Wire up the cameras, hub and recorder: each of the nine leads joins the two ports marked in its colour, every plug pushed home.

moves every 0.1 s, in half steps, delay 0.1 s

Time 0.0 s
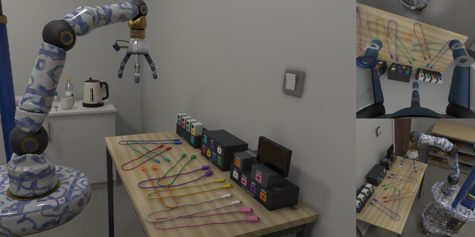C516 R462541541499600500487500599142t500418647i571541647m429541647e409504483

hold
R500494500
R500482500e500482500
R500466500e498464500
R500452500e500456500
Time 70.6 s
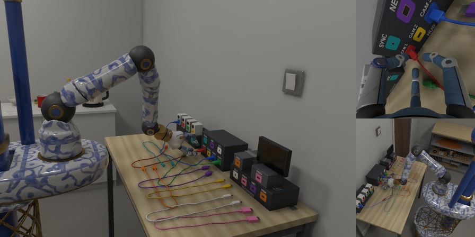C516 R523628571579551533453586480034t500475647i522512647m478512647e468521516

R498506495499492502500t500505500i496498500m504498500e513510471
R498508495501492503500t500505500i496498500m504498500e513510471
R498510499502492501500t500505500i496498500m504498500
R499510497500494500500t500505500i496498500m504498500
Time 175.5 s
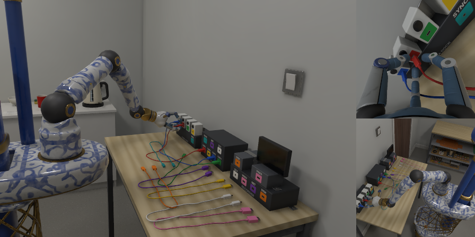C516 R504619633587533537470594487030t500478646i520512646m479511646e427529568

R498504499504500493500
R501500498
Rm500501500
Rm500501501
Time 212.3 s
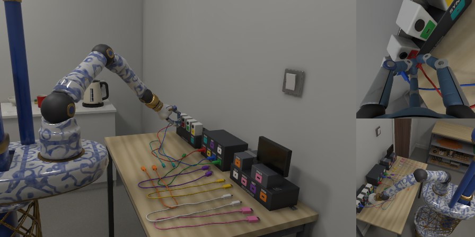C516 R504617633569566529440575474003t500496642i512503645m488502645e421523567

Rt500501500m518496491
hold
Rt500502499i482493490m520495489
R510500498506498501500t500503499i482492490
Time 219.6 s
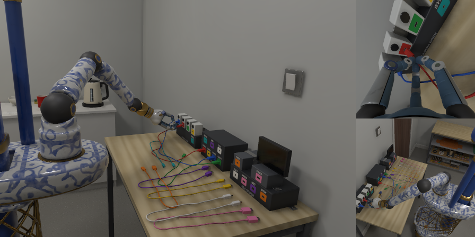C516 R498621631582552524451586485000t500494645i508503647m494504648e405531574

Ri484492490
Rt500503499i490496495m511493494
Rt500502500i491496496m509494495
R503496499502496492500i491496495
R504494497506492485500t500502499
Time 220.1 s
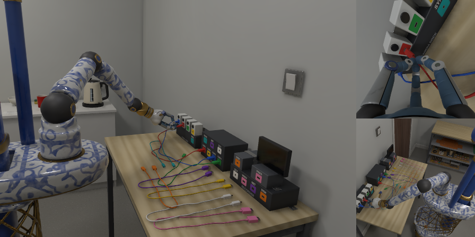C516 R498621631582551524451586485000t500495645i508503647m495504648e405531574

R502494496507490483500m510493494
R505494494506490480500t500503498i489495494m511492493e486516506
R505494494506490480500t500504498i488494493m512492492e515504501
R507496495507490481500t500505498i487494493m513491492e548488494
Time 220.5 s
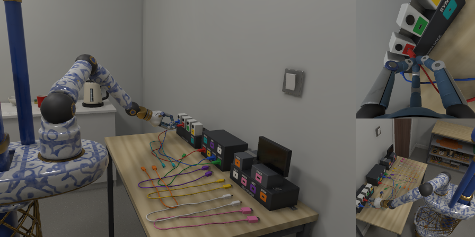C516 R498620630586540532462591486000t500495645i508503647m495504648e399535576

R507496499506492488500t500506497i486494492m514491491e547488493
Rt500507496i485493491m515490490
Ri484492490m517489489
hold
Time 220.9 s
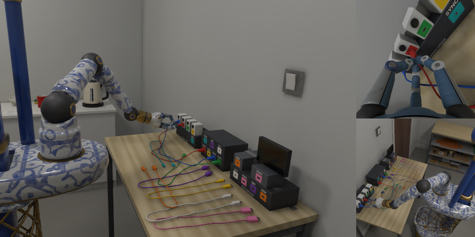C516 R498619630587532537471595487000t500495645i508503647m495504647e406533575

Ri485493491m515490490
Rt500505498i487494493m513491492e510500498
R507498504t500504498i488495494m512492493e515496497
R511498506i489496494m511493493e520498497
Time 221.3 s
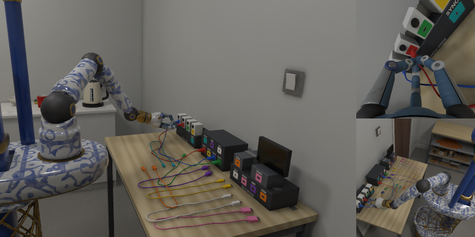C516 R498619630587532537471595487000t500495645i508503647m495504648e407532574

R515498506t500503499i490496495m510493494e522498496
R515498506t500501500i492497496m508494496e524500497
R518498505e524500497
R518500505e519502499
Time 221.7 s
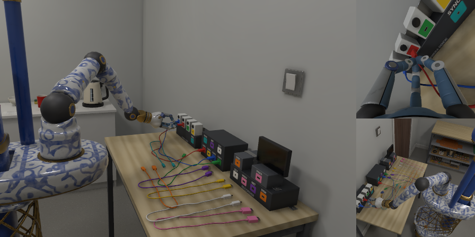C516 R498618631587532537471595487000t500495645i508503647m495504648e410531574

hold
hold
R519502503
R521500504t500502499i491496495m510493494e522504498
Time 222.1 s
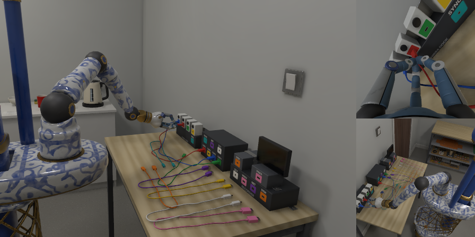C516 R499618631587532538470595487000t500495645i508503647m495504648e412531573

R524500506e530502495
R526500507e527504496
Re519506499
R521498502
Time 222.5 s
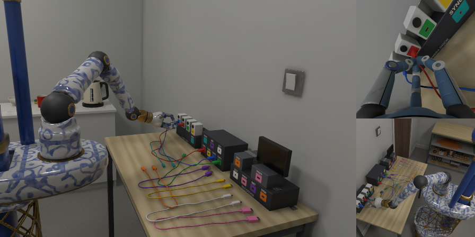C516 R500618631587532538470595487000t500496644i508504647m495505648e415530572

hold
hold
R507500499t500499500i493496496m507494495
R494500495500500500500t500492502i500501499m499499498e507492495
R492500494t500485502i509506500m489505499e514488491
